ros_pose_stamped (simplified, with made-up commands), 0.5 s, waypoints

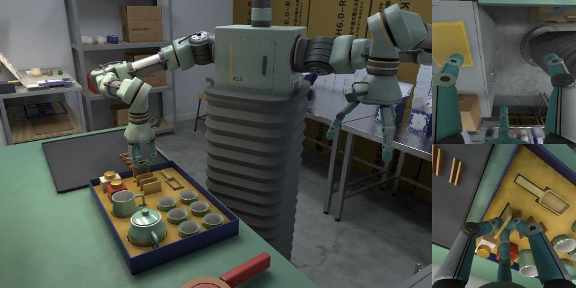R 399 -244 983, -2 -5 -100, 52 85 -6, 2, tips 0 -11 147, 6 5 145, -6 5 145. L 375 404 1181, 0 0 -100, 0 -100 0, 142, tips 0 82 147, 71 -41 147, -71 -41 147. Base. Camera 1157 428 1456, -82 -43 -38, -47 88 0
right_pose: {position: {x: 0.3986, y: -0.2443, z: 0.9832}, orientation: {x: -0.269, y: -0.963, z: 0.028, w: 0.004}}
right_gripper: {position: 0.0020}
right_thumb: {thumb_x: 0.0000, thumb_y: -0.0114, thumb_z: 0.1467}
right_index: {index_x: 0.0057, index_y: 0.0052, index_z: 0.1449}
right_middle: {middle_x: -0.0058, middle_y: 0.0052, middle_z: 0.1452}
left_pose: {position: {x: 0.3752, y: 0.4038, z: 1.1807}, orientation: {x: -1.000, y: 0.000, z: 0.001, w: 0.000}}
left_gripper: {position: 0.1421}
left_thumb: {thumb_x: 0.0000, thumb_y: 0.0820, thumb_z: 0.1466}
left_index: {index_x: 0.0711, index_y: -0.0410, index_z: 0.1465}
left_middle: {middle_x: -0.0711, middle_y: -0.0410, middle_z: 0.1465}
base: {forward: 0.0000, left: 0.0000, turn_left: 0.000}

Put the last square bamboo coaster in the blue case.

right_pose: {position: {x: 0.3986, y: -0.2443, z: 0.9772}, orientation: {x: -0.268, y: -0.963, z: 0.028, w: 0.004}}
right_gripper: {position: 0.0000}
right_thumb: {thumb_x: 0.0000, thumb_y: 0.0034, thumb_z: 0.1389}
right_index: {index_x: -0.0081, index_y: -0.0048, index_z: 0.1349}
right_middle: {middle_x: 0.0080, middle_y: -0.0048, middle_z: 0.1351}
left_pose: {position: {x: 0.3761, y: 0.4040, z: 1.1805}, orientation: {x: -1.000, y: 0.000, z: 0.001, w: 0.001}}
base: {forward: 0.0006, left: 0.0001, turn_left: 0.000}
